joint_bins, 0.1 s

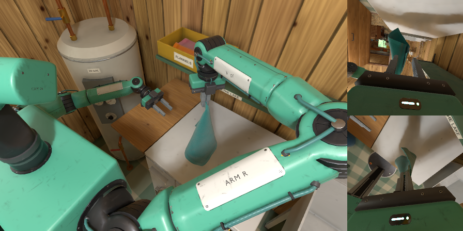R joints 128 38 -115 107 -62 84 16, 531 -173 387, -1 -2 -100, 70 -71 1, 3. L joints 46 37 -55 93 124 -58 -74, 572 38 184, -13 -96 -27, 99 -13 1, 40. Torso joints 727. Base. Camera 52 -377 899, 54 39 -75, 56 -83 -3

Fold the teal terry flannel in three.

128 128 127 128 128 126 137 0 127 125 129 126 129 128 126 93 128 128 128 128
